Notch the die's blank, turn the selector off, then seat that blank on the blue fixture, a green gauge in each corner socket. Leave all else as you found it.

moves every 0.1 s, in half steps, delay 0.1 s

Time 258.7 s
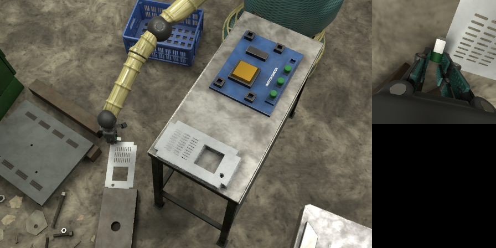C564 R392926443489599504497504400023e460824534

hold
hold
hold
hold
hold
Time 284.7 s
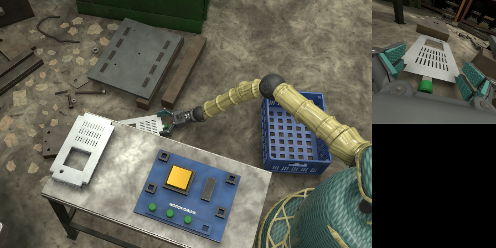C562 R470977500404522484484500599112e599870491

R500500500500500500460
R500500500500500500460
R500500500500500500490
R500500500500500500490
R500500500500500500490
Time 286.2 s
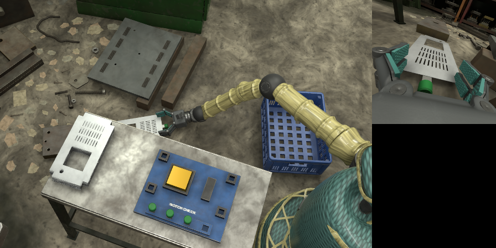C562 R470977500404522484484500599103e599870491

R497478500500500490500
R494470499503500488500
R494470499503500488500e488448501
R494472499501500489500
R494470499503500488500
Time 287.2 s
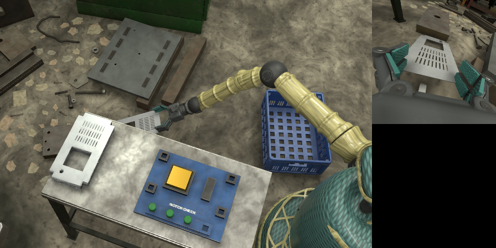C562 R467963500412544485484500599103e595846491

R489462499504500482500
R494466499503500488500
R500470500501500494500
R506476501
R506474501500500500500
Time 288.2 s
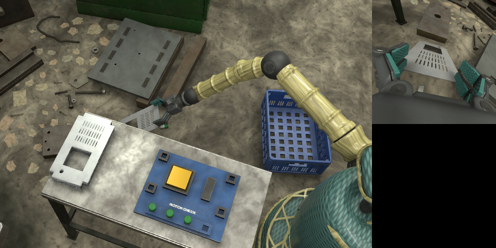C562 R467948500418556486483500599103e593827488

hold
hold
hold
hold
hold
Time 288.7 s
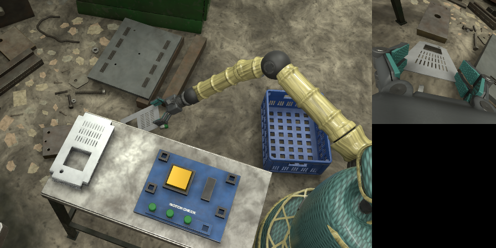C562 R467948500418556486483500599103e593827488

hold
hold
hold
hold
hold
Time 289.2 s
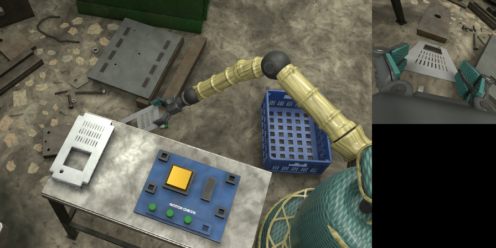C562 R467948500418556486483500599103e593827488

hold
hold
hold
hold
hold
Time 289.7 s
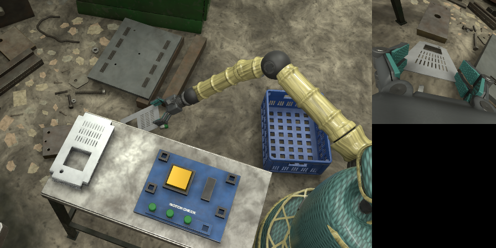C562 R467948500418556486483500599103e593827488

hold
hold
hold
hold
hold
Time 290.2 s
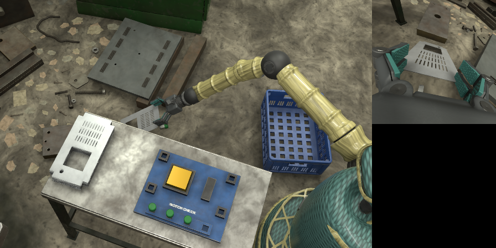C562 R467948500418556486483500599103e593827488

hold
hold
hold
hold
hold
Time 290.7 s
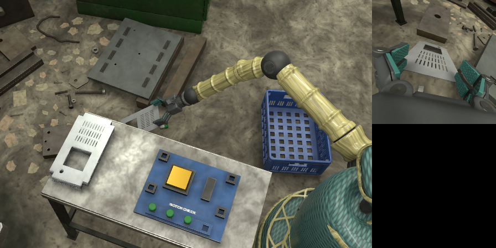C562 R467948500418556486483500599103e593827488

R495488496500502497500
R491476495501504494500
R487468493499506493500e484464479
R486470495499506493500e483466478
R486472495502506493500e485470481
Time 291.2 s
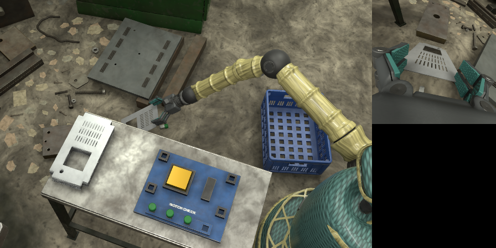C562 R465945499420559488486501599103e591822486

R486470495502506493500
R487470493501506494500
R488474494501506494500
R495484496
hold
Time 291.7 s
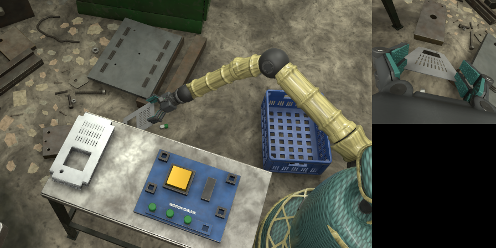C562 R461938497423564493492500600103e587814480

R500498500
hold
hold
hold
hold
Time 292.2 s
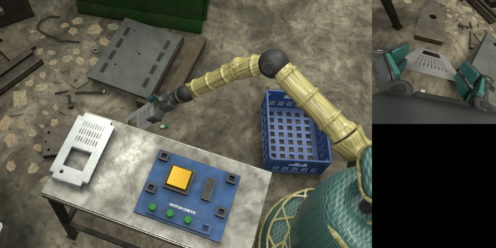C562 R461937497423564494492500600103e587813480

hold
hold
hold
R500498500
hold
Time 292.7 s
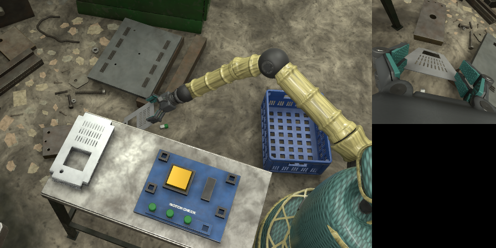C562 R461937497423564494492500600103e587813480

R500500497499502498500
R501500492499506496500e505498504
R505502486499508493500e510500510
R506500482497508490500e511500511
R508498478496510488500e513496510
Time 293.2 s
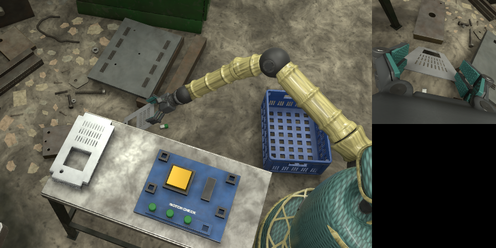C562 R461937496425566497496500600103e588814481

R511496471496510488500e515498509
R514492466496510485500e517494512
R518488461495510481500e515490509
R526480452494512476500e524492517
R529468447496508478500e535500529
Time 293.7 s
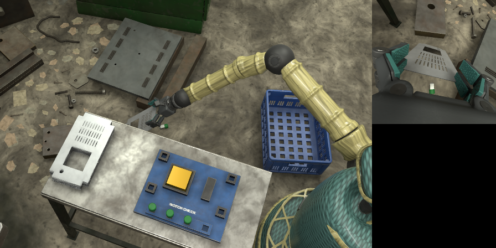C562 R464936490433575503507503600104e593814486

R528462455496506478500e541508534
R531454455496506478500e540510532
R535444457496504478500e542508531
R538440461496502478500e541508529
R540436464497500480500e538506526
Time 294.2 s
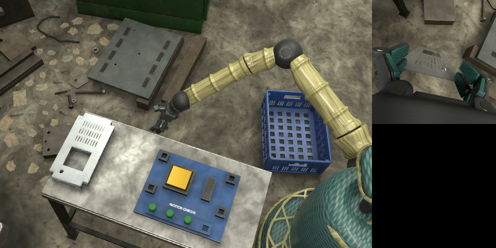C562 R472925477451587505515503599104e603814492

R541434468498500481500e536504523
R541434471496498482500e534506521
R540436476498496484500e529504518
R536442482499496486500e524504514
R533450487500498487500e520506512
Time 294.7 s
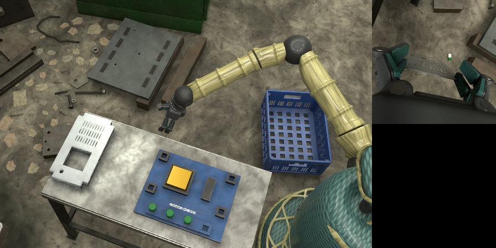C562 R483908469466594503514502599103e612815498

R530458489500498490500e517500509
R522468493499498493500e512498506
R514478495e505502504
R505490496e501504502
Re501502502
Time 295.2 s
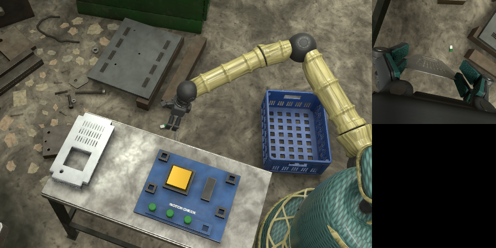C562 R490898466474597502512501599103e617815501

R500498500502500499500
hold
hold
hold
R500496500
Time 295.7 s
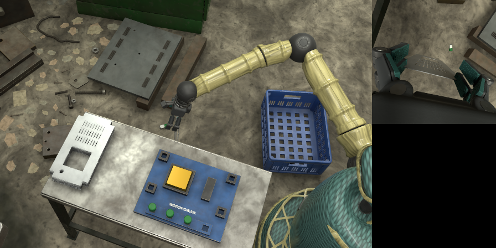C562 R490898466474597503513501599103e617815501

hold
hold
hold
hold
hold
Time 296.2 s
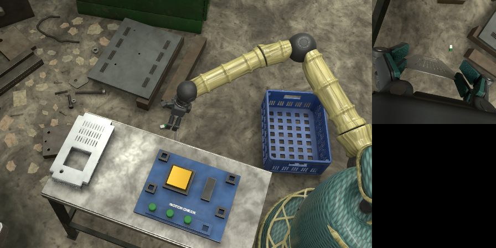C562 R490897466474597503513501599103e617815501

hold
hold
hold
hold
hold
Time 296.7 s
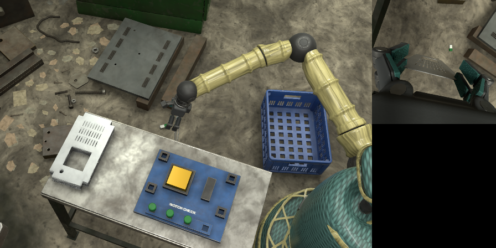C562 R490897466474597503513501599103e617815501

hold
hold
hold
hold
hold
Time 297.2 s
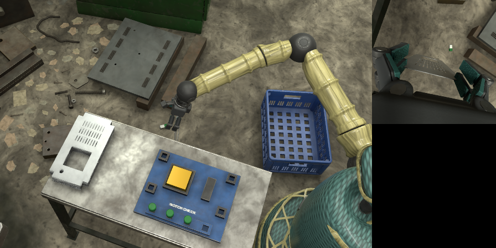C562 R490897466474597503513501599103e617815501

hold
hold
hold
hold
hold
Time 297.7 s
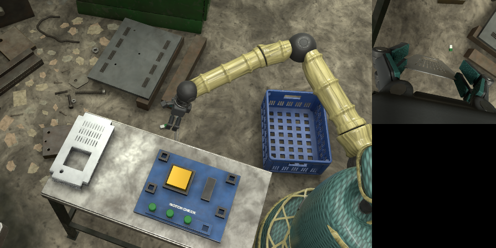C562 R490897466474597503513501599103e617815501

hold
hold
R504474495500502500500
R504448489500504500500
R504424489
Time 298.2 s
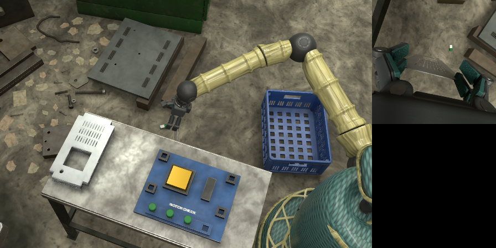C562 R490896466474597503513501599103e617814501

R505414491500502500500
R507402492500504500500
R507394492
R505390494500504500500e513458490
R505390494
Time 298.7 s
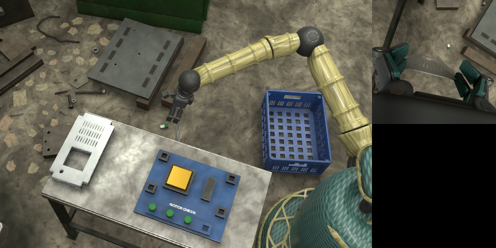C562 R492869463474597504516501599103e621800498

R505390494500504500500
R504390492
R507392492502502499500
R507392492502504499500
R504390492
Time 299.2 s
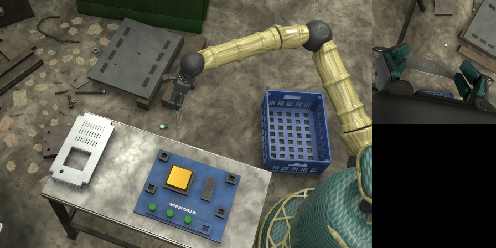C562 R494840461475597505519500598103e623787493

R505390494500504500500
R507392492e504462479
R507390492501502502500e503464478
R505392494501504502500
R505392491
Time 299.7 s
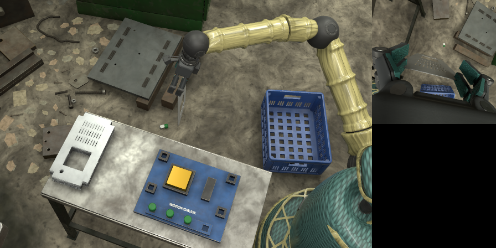C562 R495813460475597505522500598103e624778488

R504392492500504500500
R505392494
R507392492501504502500
R507392492501504502500
R505396491
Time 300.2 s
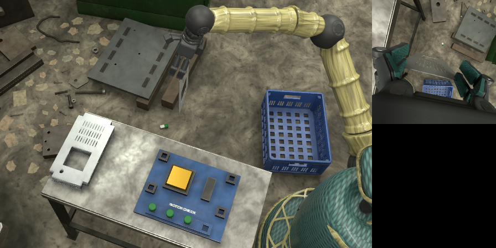C562 R497780457475597506526501597103e622764476

R503402488500502500500
R501412482500504500500
R499420476
R495430468501502502500
R493436462501504502500
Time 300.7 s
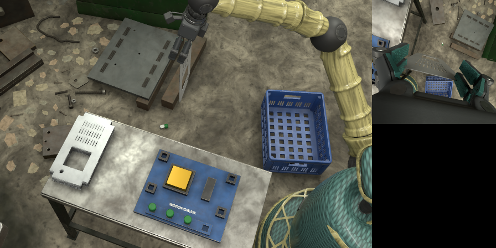C562 R497758454476597506528501596103e618756466

R490446452
R485454445
R483464439502502499500
R483472432
R477482424501502502500
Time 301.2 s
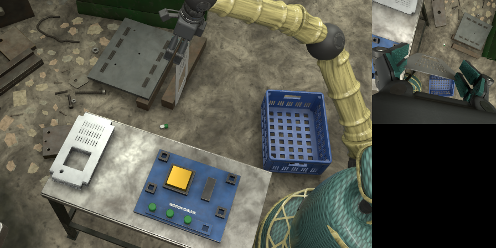C562 R494744440476597507530500595103e610750452

R476490417
R474496411500502500500
R474500414
R471504411
R474504411
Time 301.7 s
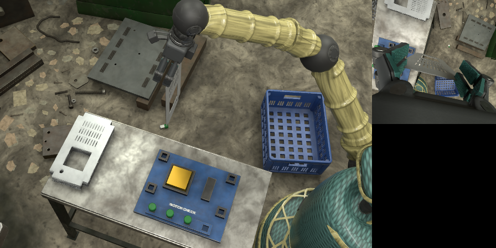C562 R487742418476597508532500595103e602747438

R473504410
R473502410500502500500
R472504412
R474504414
R475504418
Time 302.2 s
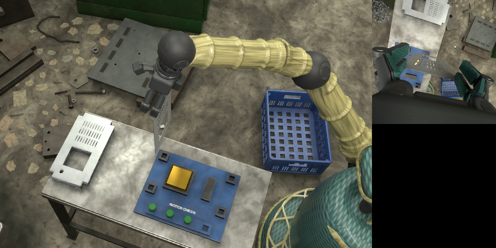C562 R478744391476597508532500595103e591747418

R478504423
R482508438
R487510457
R493506478
hold
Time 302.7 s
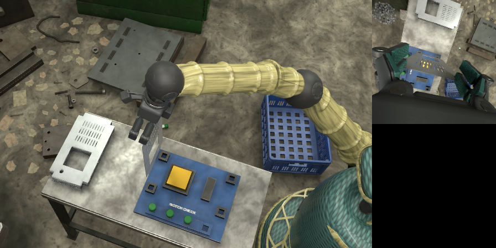C562 R473746376476597508533500595103e586749407

hold
hold
R502498499500502500500
hold
hold
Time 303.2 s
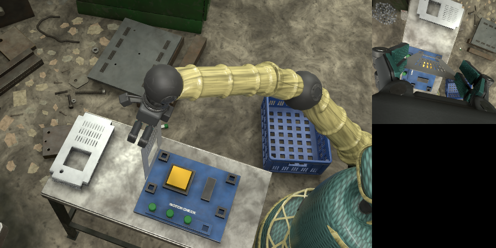C562 R472746375476597508533500594103e585749406

hold
hold
hold
hold
hold
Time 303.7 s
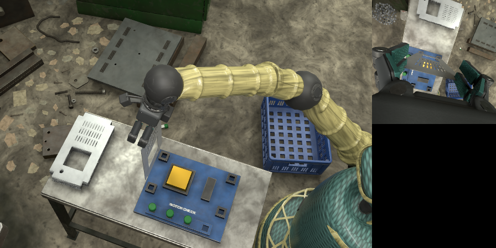C562 R472746375476597508533500594103e585749406

hold
R500514500
R500532500
R500540503
R500536500
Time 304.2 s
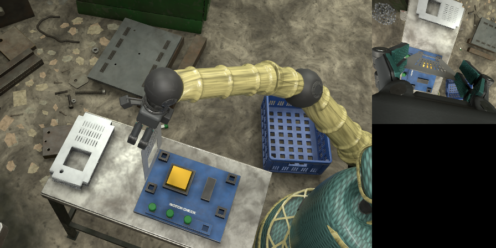C562 R472750375475597509533500594103e586749410

R500534500
R500534500
R501524502
R501512502
R500508497
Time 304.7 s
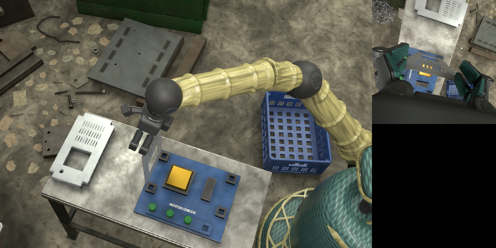C562 R472759375476597508533500594103e587750417

R500508500
R500508500
R500508500
hold
hold
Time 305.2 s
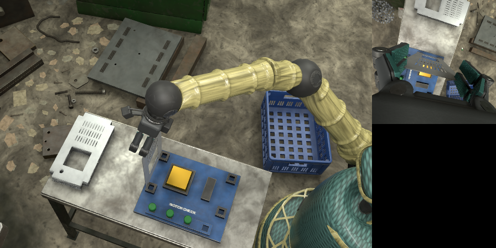C562 R472762375476597508533500594103e587750418

hold
hold
hold
hold
hold
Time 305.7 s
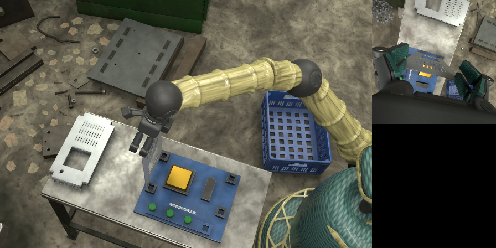C562 R472762375476597508533500594103e587750418

hold
R513502497501498504500
R527500492502500509500
R537502489504500512500
R543504484504500512500
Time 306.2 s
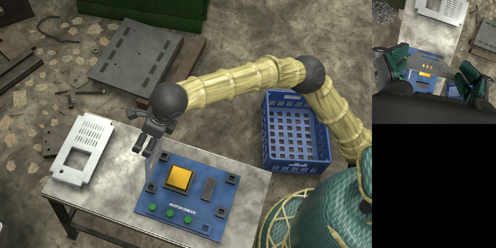C562 R475761374472596509533501594103e591748422

R551508483504500512500
R555510483504500512500
R555514483505500514500
R555516483505500514500
R554520481505500514500e546484530
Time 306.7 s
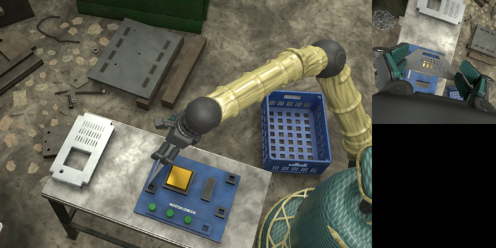C562 R490764369458590514533500594104e609740432

R554522481505500514500e545484526
R552524482505500514500
R552526482504500512500
R551528483504500512500
R548528483504500515500
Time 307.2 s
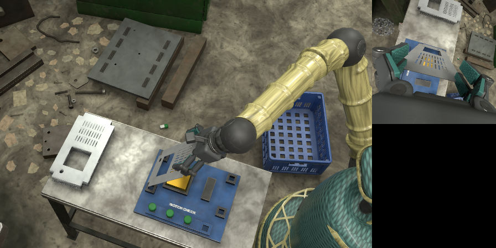C562 R503770364447583519533500594104e619736437

R548534483504500515500
R546536484505500514500
R545538486504500512500
R542540485504500512500
R537542486505500514500
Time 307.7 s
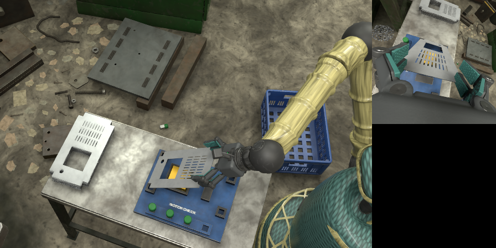C562 R516780360436574522533500594104e631732439

R536544487505500514500
R534546489505500514500
R531548488505500514500e511492489
R527550489505502514500e484506505
R525550490504502515500e475510507
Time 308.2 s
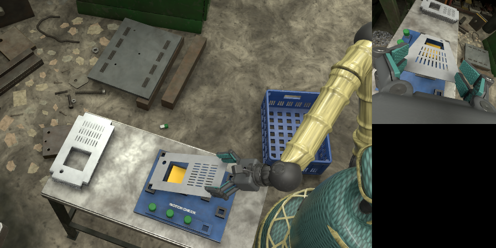C562 R526793356426562526532500595103e638728436

R522550493503500513500e486502495
R518544494504500512500e495494484
R512538496505500509500
R510530497502500506500
R506516498
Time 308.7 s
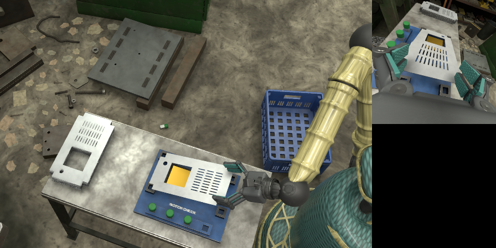C562 R531805354419552528533500594103e634728434

hold
R500498500500500500500
hold
hold
hold
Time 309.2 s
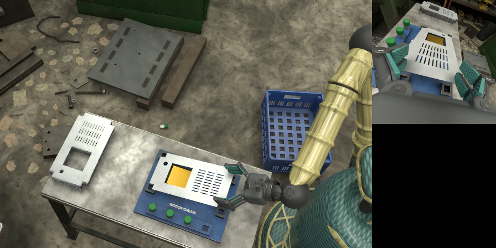C562 R532807354419550528533500594103e633728433

hold
hold
hold
hold
hold
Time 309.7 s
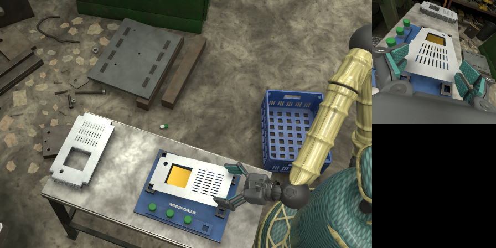C562 R532807354419551529533500594103e633728433

R502506496502500506500
R504512495503500508500
R505518496503498508500
R507524499503498508500
R506526498502500506500e479506493
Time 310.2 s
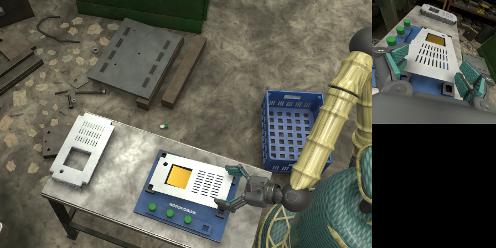C562 R532810354416546529533499595103e633727430

R505524496501500504500e468512502
R503522500501500504500e466516509
R503520500501500504500e468516507
R502518499e477512503
R500512500501500502500e488506494
